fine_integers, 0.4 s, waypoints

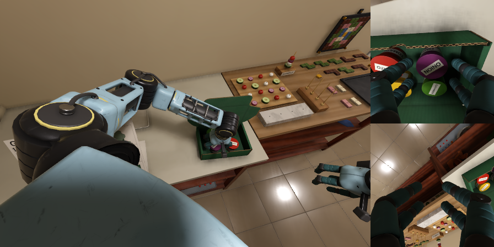R 492 -194 228, 17 23 -96, -29 94 17, 30, tips 18 -23 131, 19 23 131, -19 22 131, -19 -23 131. L 454 161 73, 13 12 -98, -69 72 0, 58, tips 19 37 131, 19 -37 131, -19 -39 131, -19 38 131. Base. Head 41 56. Camera 108 46 740, 42 37 -83, 66 -75 0
49162,-19383,22838,-4028,28937,3040,2989,1847,-2316,13074,1857,2292,13088,-1857,2250,13070,-1857,-2286,13079,45363,16143,7302,-11072,27607,928,5818,1874,3727,13052,1857,-3711,13109,-1857,-3883,13104,-1857,3784,13113,0,0,0,7202,9786

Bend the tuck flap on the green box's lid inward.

48713,-20562,24884,-9934,24422,5952,3071,1847,-2358,13084,1857,2360,13082,-1857,2294,13081,-1857,-2330,13066,45077,15024,13541,-7853,28277,211,5883,1818,3724,13054,1857,-3738,13111,-1857,-3660,13106,-1857,3746,13113,1,9,-2,7161,9784
